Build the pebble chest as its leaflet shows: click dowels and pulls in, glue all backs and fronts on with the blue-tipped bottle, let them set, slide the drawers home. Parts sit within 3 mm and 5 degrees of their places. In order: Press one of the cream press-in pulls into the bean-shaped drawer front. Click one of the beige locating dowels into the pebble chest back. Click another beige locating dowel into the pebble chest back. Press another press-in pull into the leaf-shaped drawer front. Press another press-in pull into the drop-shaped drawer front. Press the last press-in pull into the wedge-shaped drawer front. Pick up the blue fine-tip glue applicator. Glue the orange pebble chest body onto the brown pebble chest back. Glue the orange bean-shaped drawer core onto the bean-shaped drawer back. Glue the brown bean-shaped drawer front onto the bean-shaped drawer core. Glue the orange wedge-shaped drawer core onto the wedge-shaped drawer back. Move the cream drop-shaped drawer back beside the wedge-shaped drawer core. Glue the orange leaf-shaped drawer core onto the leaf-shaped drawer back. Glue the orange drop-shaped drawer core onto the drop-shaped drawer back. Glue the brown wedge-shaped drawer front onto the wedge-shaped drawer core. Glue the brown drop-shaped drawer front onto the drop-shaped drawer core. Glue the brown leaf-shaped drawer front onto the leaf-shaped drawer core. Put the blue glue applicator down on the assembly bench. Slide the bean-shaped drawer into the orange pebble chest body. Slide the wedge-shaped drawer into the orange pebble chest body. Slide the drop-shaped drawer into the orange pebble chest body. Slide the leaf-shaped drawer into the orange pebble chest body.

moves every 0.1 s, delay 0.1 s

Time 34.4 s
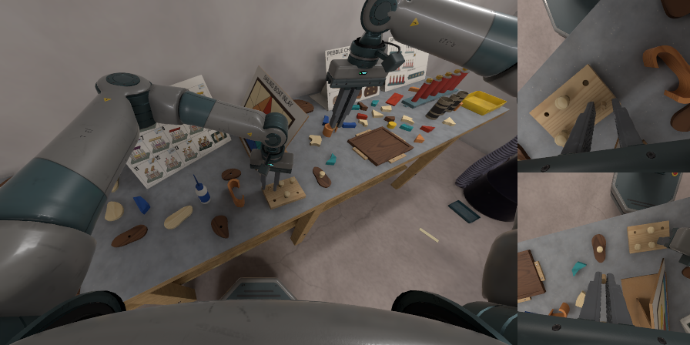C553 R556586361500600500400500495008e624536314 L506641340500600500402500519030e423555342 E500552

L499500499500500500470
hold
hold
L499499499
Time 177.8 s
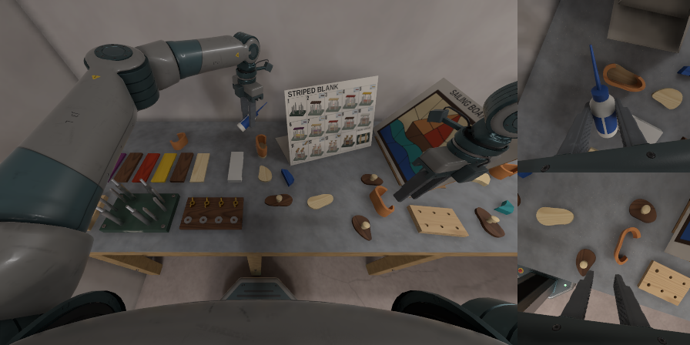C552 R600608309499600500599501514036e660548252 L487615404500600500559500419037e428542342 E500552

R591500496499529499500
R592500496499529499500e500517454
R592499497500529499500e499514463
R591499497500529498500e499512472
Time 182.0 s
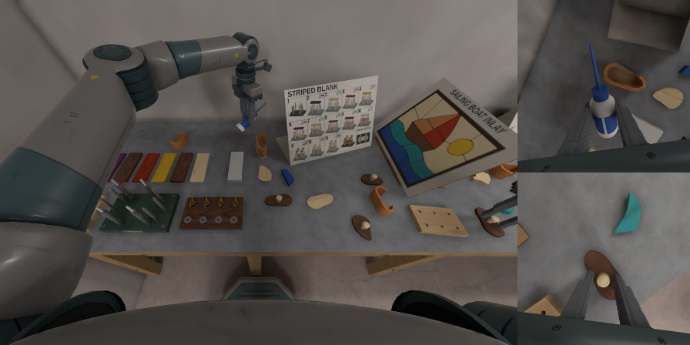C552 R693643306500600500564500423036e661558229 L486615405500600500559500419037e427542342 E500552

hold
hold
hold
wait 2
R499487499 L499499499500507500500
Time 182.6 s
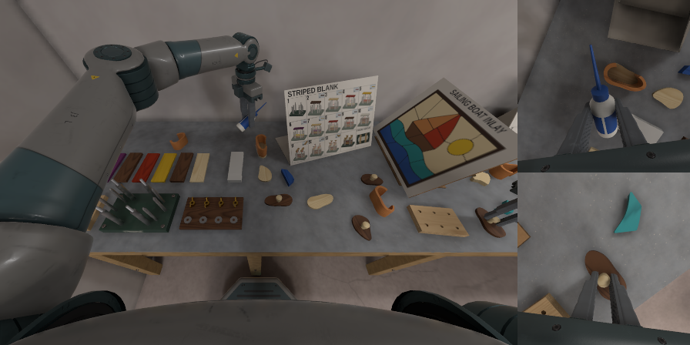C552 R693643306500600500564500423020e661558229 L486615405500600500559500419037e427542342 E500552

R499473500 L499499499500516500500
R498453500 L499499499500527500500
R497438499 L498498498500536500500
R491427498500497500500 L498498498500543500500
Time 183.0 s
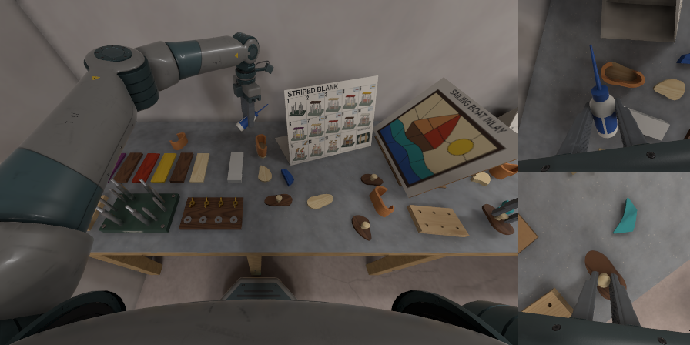C552 R693635306500600500564500423020e661558227 L486615405500600500543500410037e427543342 E500552

R482424497499491500500e499500501 L498499498500547500500
R462435496499480500500 L499499499500549500500
R443450494499470500500 L499499499500550500500
R426470493499461500500 L499499499500550500500
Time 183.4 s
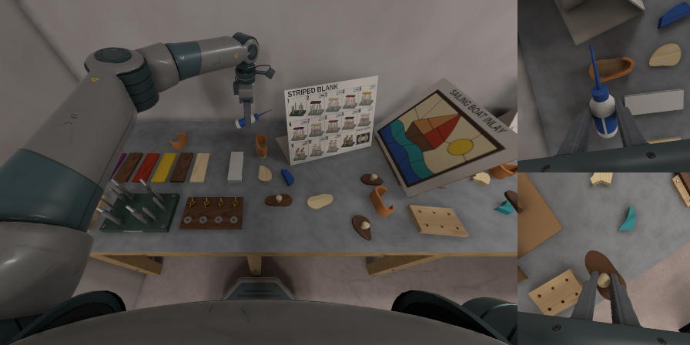C552 R687613306500600500572500431020e661558225 L486615405500600500493500400037e427544343 E500552

R418483493500456500500 L499499498500550500500
R414492498499453501500 L499499498500550500500
R415497507499452501500e501496512 L499499499500551500500
R419499521499450502500e502491532 L499499499500551500500
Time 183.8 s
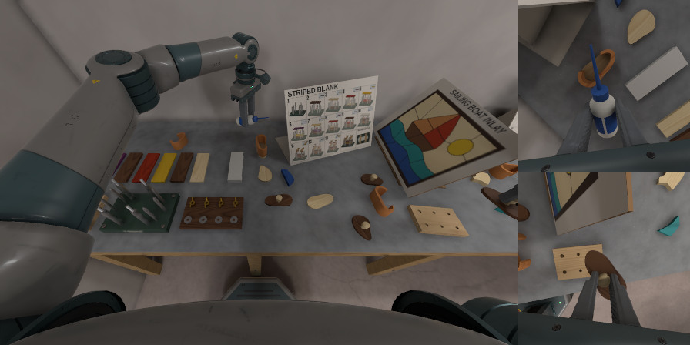C552 R662607305502600500596498471020e660559222 L486615405500600500442500418037e427545343 E500552

R424500535499450502500 L499499499500550500500
R431500548499450502500 L499499499500549500500
R437500557500451501500 L499498499500547500500
R442501563500453501500 L499498499500542500500
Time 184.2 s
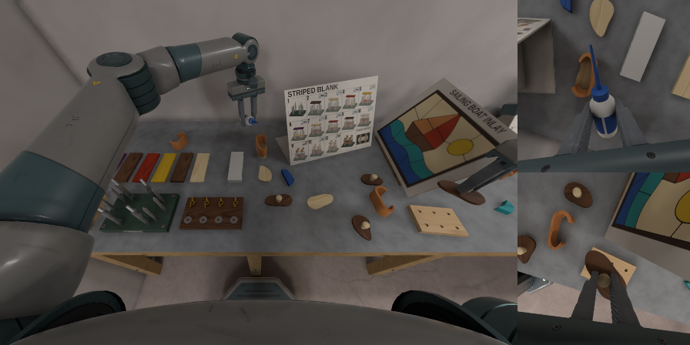C552 R637607319501600499595499531020e661553239 L486615405500600500406500467037e426546343 E500552

R448504563501456501500 L499498498500536500500
R457511553501463501500 L499499498500528500500
R468519540501472500500 L499499498500520500500
R480523523501483500500e492495529 L499498498500512500500
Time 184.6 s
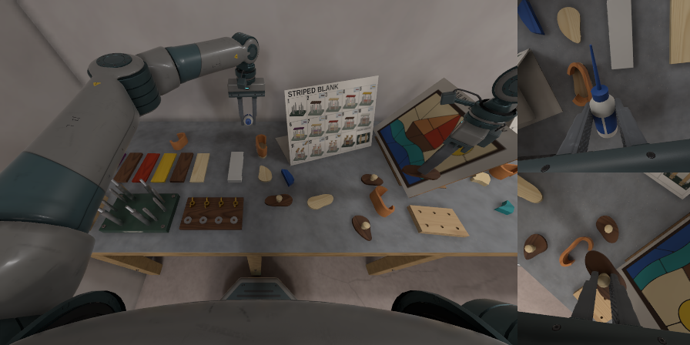C553 R624610337500600499574500568020e658548259 L486616404500600500400500501037e427546342 E500552

R489521511e496499515 L500498498500506500500
R495514503
hold
hold
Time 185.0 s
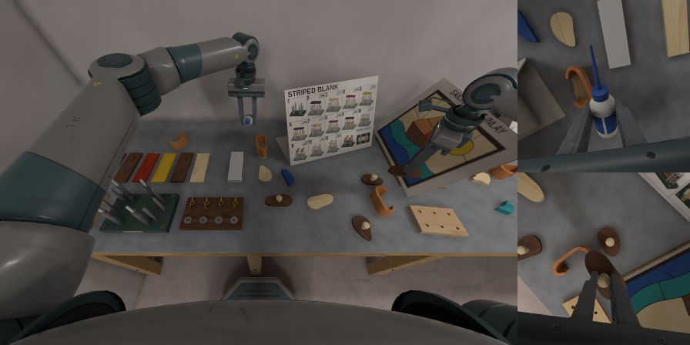C553 R621616340500600500569500573020e657547263 L486615404500600500400500506037e427546342 E500552

hold
hold
hold
L501499505507500500500
L503501512516500499500
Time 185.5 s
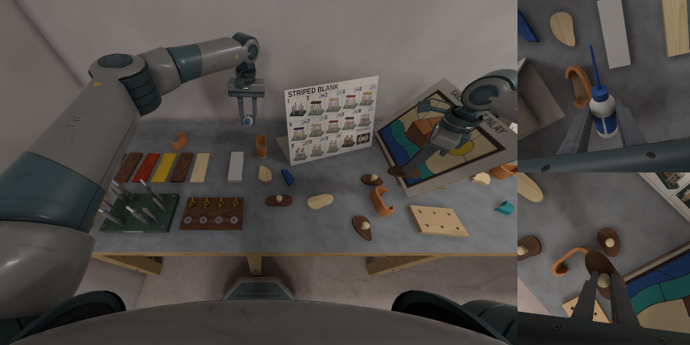C553 R621616340500600500568500573020e657548263 L486616404500600500400500506037e427546342 E500552

L506502523528500499500e477493497
L509502530537500498500
L513501535544501497500
L515499536546501497500
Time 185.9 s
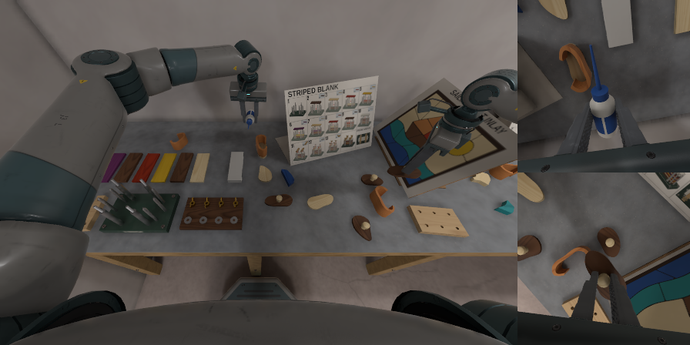C553 R621616340500600500569500573020e657548263 L488617412500596529400498506037e421544342 E500552

L516498536547502496500
L516497534546502496500
L515500528540502496500
L512504522533501497500
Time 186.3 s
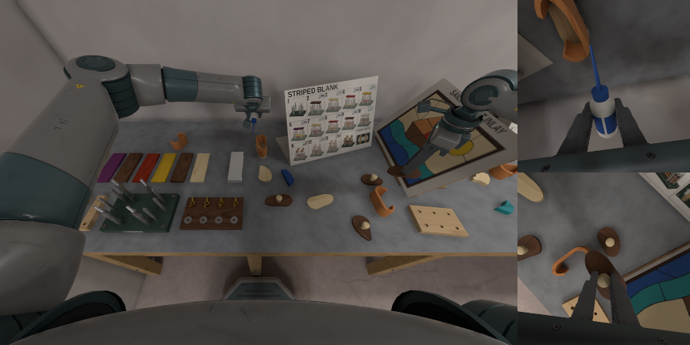C552 R621616340500600500569500573020e657548263 L493617424504570571400499506037e415546341 E500552

L508509513522501498500
L504513506
L502512500
L500510497
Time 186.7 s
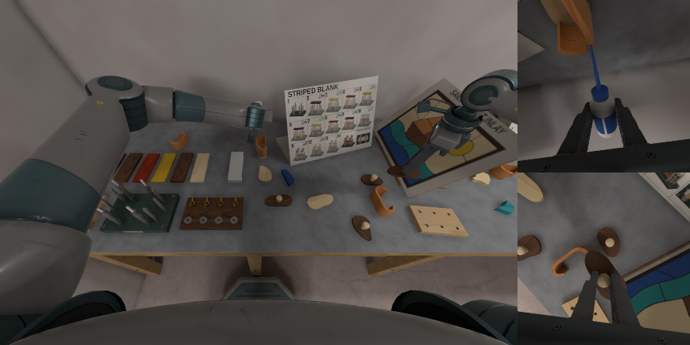C553 R621616340500600500569500573020e657548263 L496621428506551586400500507037e417557341 E500552

L500506492
L501502488
L501500484
L502499482
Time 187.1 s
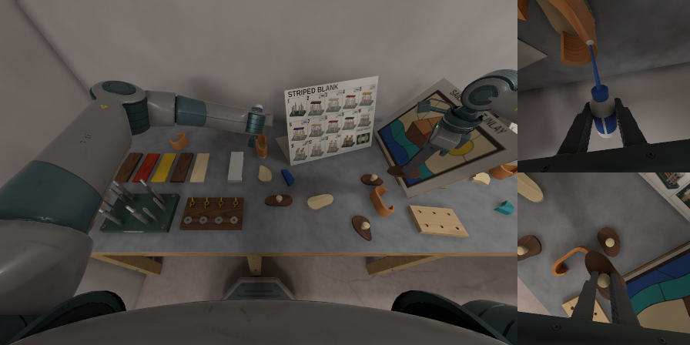C553 R621616340500600500569500573020e657548263 L497622426506550586400500507037e417559341 E500552

L502499481
L502499481
L502499481
L503499481
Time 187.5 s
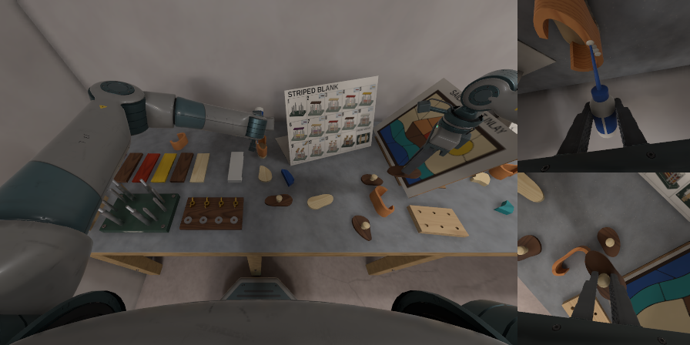C553 R621616340500600500569500573020e657548263 L498622420506550586400500507037e416559341 E500552

L504499482
L505499482
L507499484
L509499485
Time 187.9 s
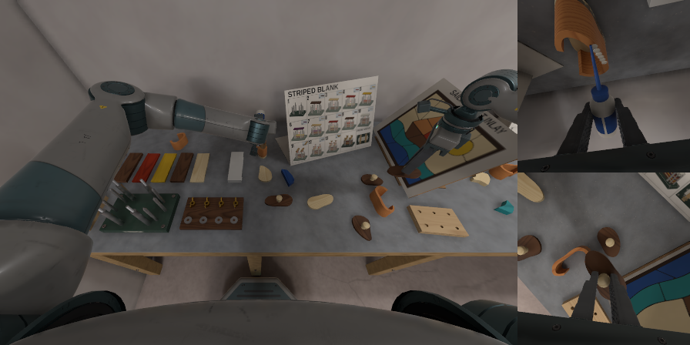C552 R621616340500600500569500573020e657548263 L499622415506550586400500507037e416559341 E500552

L510499488
L509499491
L509499494
L509499498
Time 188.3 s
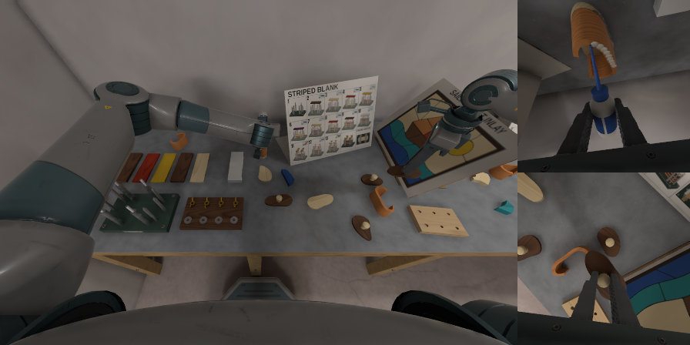C552 R621616340500600500569500573020e657548263 L503623412506551586400500507037e419559342 E500552

L509498502
L509498506
L507498509
L505498510501500499500
